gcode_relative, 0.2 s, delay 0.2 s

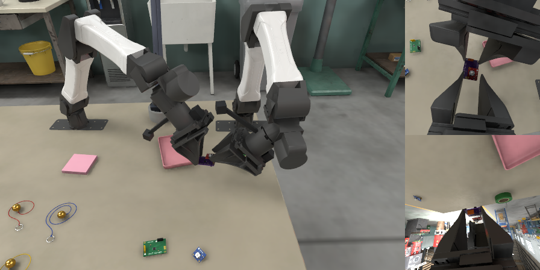R 337 152 92, 19 60 -78, -98 20 -8, 34. L 341 201 110, -8 -67 -74, -98 18 -6, 35. Camera 875 205 564, -80 -5 -60, -5 100 -2

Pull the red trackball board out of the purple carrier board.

T1 G91 G1 X0.0 Y0.0 Z0.0 A0.0 B0.0 C0.0 S23.8
T2 G91 G1 X0.2 Y-1.0 Z-1.9 A0.0 B0.0 C0.2 S34.9
